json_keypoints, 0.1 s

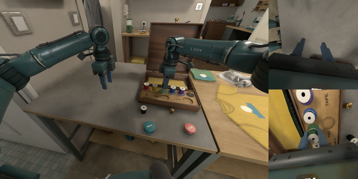R 588 -52 74, 0 1 -100, -100 0 0, 26. L 485 229 115, 0 1 -100, 100 -1 0, 49. Base. Head 12 38. Camera 114 18 394, 77 16 -61, 21 -98 0
{"right": {"points": [587.7, -53.2, 193.9, 610.9, -51.7, 73.9, 564.4, -51.6, 74.0]}, "left": {"points": [485.2, 227.5, 235.2, 519.3, 228.6, 115.1, 450.4, 229.5, 115.3]}, "base": [0.0, 0.0, 0.000], "head": [0.208, 0.662]}

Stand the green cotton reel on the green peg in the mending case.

{"right": {"points": [586.8, -53.4, 190.9, 608.5, -51.9, 70.9, 564.8, -51.8, 71.0]}, "left": {"points": [485.2, 227.5, 235.3, 519.3, 228.5, 115.2, 450.4, 229.4, 115.4]}, "base": [0.0, -0.1, 0.000]}
